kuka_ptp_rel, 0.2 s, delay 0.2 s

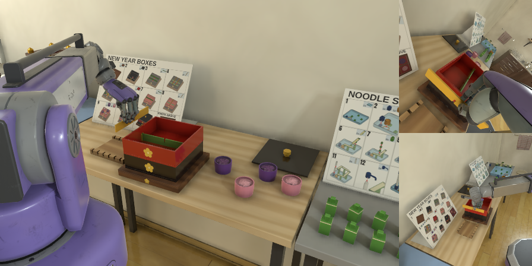R joints -36 85 221 -32 -102 116, 644 305 161, 0 1 -100, 13 -99 -1, 0, tips 16 41 121, 21 57 121, 4 55 122, -12 53 119, -27 57 107. Torso joints 691. Base. Camera -148 -381 619, 79 42 -45, 47 -88 0

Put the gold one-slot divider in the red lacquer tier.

PTP_REL {A1 3.14, A2 -0.22, A3 -15.1, A4 0.27, A5 0.00, A6 0.51}
GRIP(0.5)
